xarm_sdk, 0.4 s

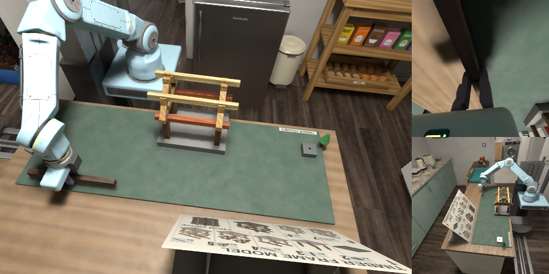R 7 -586 44, 0 0 -100, 0 100 0, 15. Camera 396 -907 727, -3 60 -80, 99 11 4
arm.set_servo_cartesian([7.3, -586.3, 44.3, 179.9, -0.1, -179.9])
arm.set_gripper_position(182)

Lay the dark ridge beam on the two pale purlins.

arm.set_servo_cartesian([51.4, -554.2, 106.0, 179.9, -0.1, -179.9])
arm.set_gripper_position(0)
